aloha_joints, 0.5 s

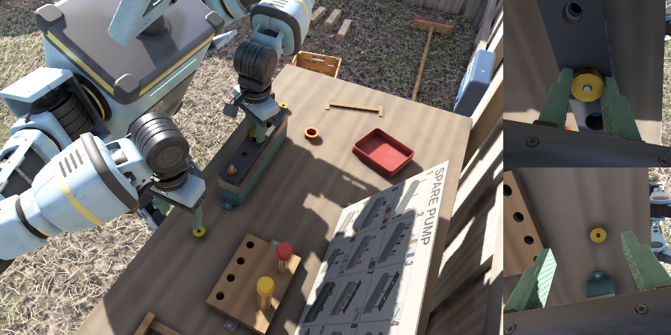R joints 137 61 -85 123 -71 102 -30, 401 -271 162, -1 0 -100, -100 -8 1, 66. L joints 151 18 -105 114 -64 74 158, 386 29 125, 0 0 -100, -94 35 0, 28. Torso joints 370. Base. Camera 735 -527 784, -35 53 -77, 84 54 -1
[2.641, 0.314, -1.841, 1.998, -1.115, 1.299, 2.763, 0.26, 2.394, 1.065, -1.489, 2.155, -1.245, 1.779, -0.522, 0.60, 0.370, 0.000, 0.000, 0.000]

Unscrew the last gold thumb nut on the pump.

[2.637, 0.312, -1.834, 1.994, -1.117, 1.314, 2.721, 0.35, 2.394, 1.065, -1.489, 2.155, -1.245, 1.779, -0.522, 0.60, 0.370, 0.000, 0.000, 0.000]
